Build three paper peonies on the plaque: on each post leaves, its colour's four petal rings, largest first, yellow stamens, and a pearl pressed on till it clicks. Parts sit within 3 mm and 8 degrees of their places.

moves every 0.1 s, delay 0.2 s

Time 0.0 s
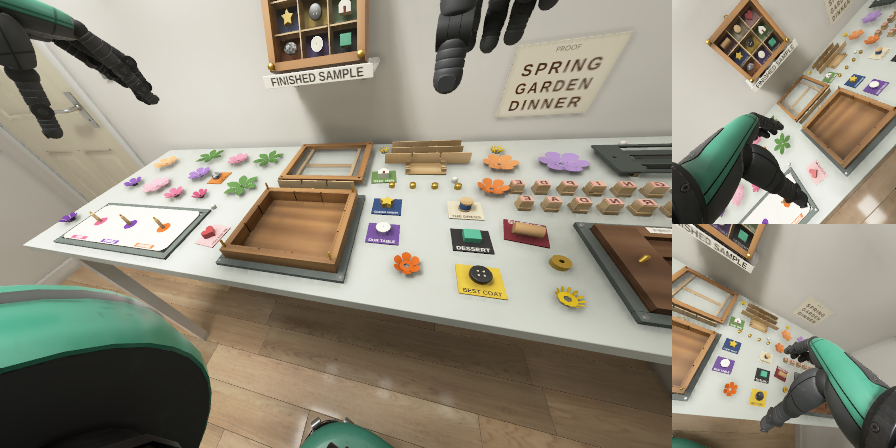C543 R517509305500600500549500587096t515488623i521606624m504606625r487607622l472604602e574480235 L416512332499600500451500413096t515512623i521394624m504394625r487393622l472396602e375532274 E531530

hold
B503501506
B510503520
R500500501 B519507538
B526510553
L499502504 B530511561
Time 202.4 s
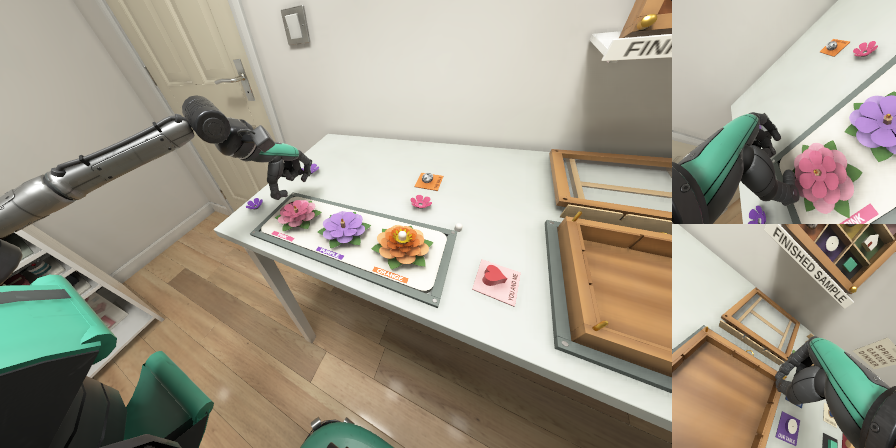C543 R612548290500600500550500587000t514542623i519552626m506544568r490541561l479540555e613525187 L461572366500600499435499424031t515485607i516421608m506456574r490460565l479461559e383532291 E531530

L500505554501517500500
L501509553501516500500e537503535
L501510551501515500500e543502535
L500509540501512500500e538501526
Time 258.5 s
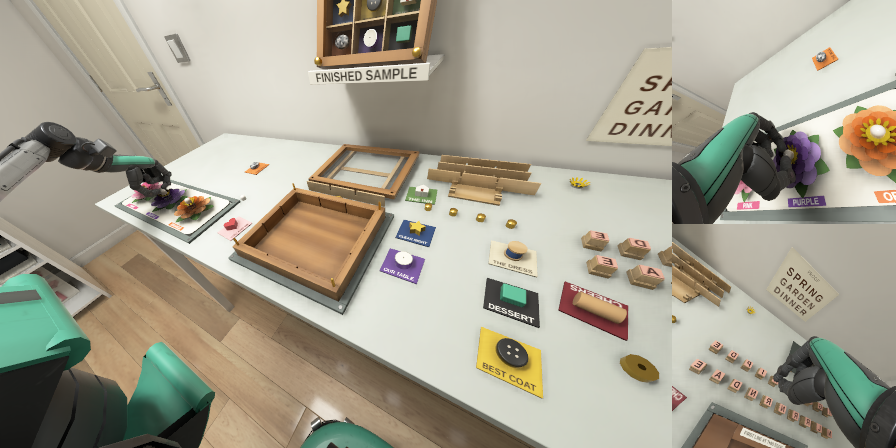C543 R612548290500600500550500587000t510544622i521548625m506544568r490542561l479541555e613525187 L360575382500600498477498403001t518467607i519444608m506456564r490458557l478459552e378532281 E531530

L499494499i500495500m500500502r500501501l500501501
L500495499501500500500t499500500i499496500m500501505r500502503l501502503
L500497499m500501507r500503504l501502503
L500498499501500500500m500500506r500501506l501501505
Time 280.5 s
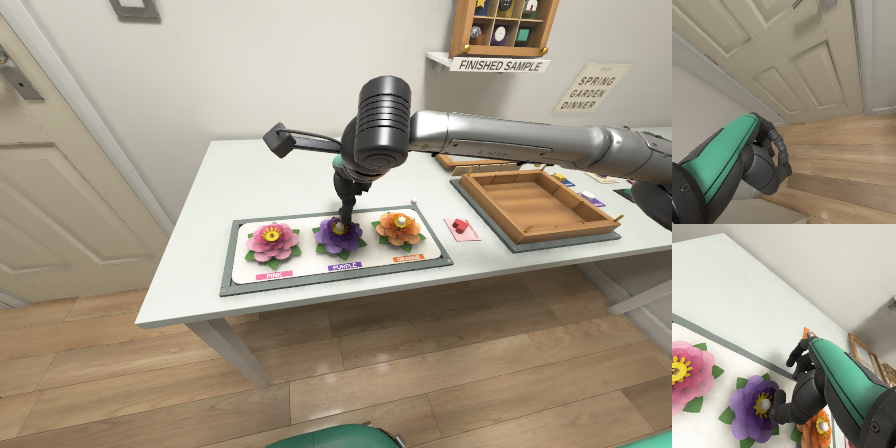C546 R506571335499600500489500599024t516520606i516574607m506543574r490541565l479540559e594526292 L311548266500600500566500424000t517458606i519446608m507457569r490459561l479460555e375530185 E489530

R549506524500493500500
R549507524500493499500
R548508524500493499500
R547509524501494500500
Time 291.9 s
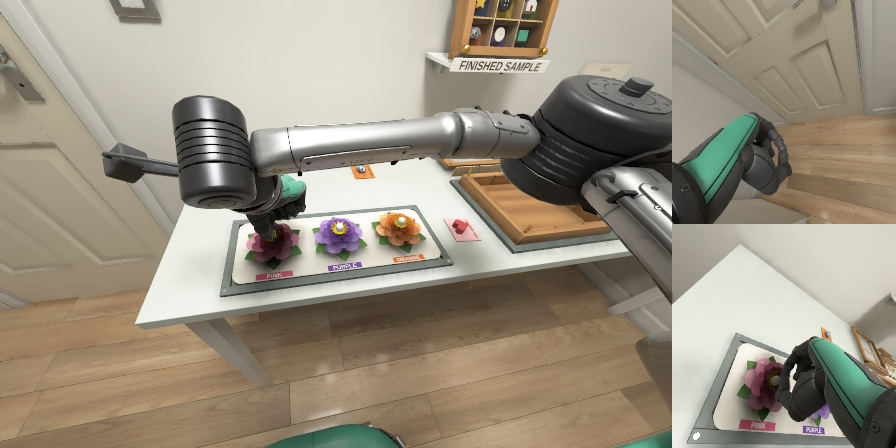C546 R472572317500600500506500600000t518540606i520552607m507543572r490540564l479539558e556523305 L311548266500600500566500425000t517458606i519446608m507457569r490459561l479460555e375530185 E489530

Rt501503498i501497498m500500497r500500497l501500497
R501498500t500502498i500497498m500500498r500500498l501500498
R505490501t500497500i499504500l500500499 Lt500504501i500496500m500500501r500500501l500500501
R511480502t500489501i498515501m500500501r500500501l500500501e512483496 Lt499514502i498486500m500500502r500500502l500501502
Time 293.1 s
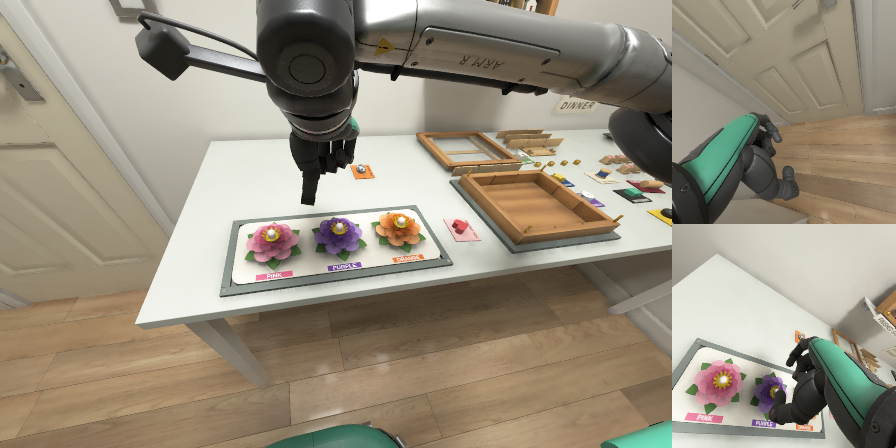C546 R491549320500600500506500600025t516519606i517574608m507543574r490540566l479539559e575512299 L311549266500600500566500425024t517480607i516426608m507457574r490460566l478461559e375530185 E489530

hold
hold
hold
hold
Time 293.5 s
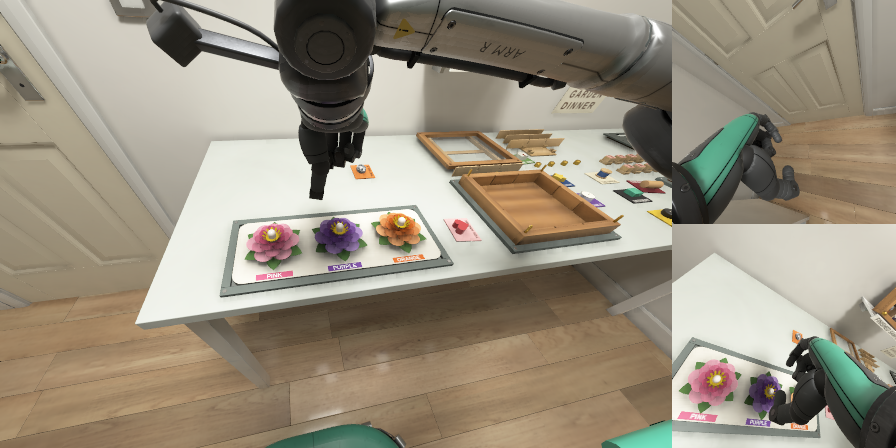C546 R492549320500600500506500600025t516519606i517574608m507543574r490540566l479539559e576512299 L311549266500600500566500425024t517480607i516426608m506457575r490460566l478461559e375530185 E489530

hold
hold
hold
hold
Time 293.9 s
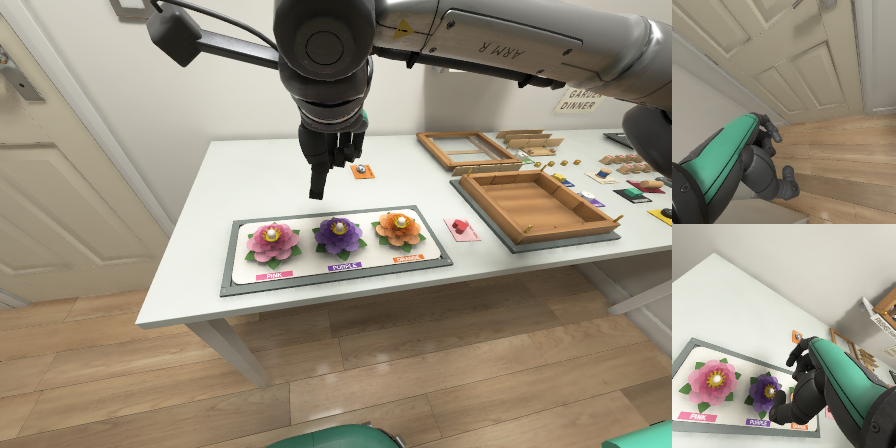C546 R492549320500600500507500600025t516519606i517574608m507543574r490540566l479539559e576512299 L311549266500600500566500425024t517480607i516426608m506457575r490460566l478461559e375530185 E489530

hold
hold
hold
hold
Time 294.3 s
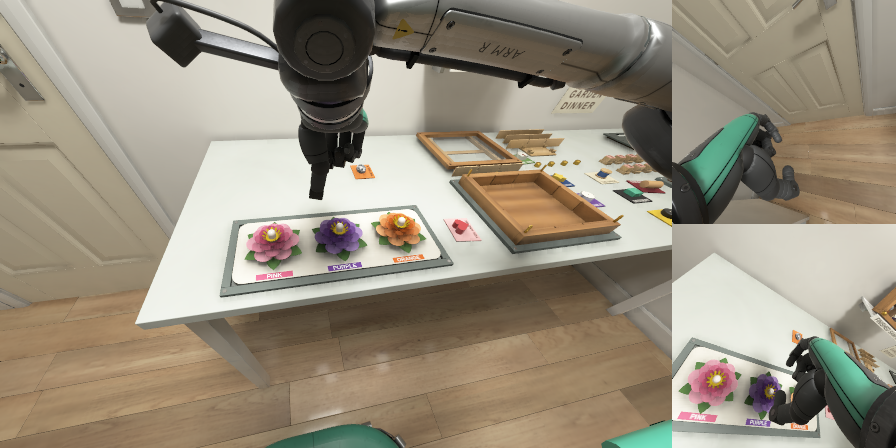C546 R492549320500600500507500600025t516519606i517574608m507543574r490540566l479539559e576512299 L311549266500600500566500425024t517480607i516426608m506457575r490460566l478461559e375530185 E489530

done
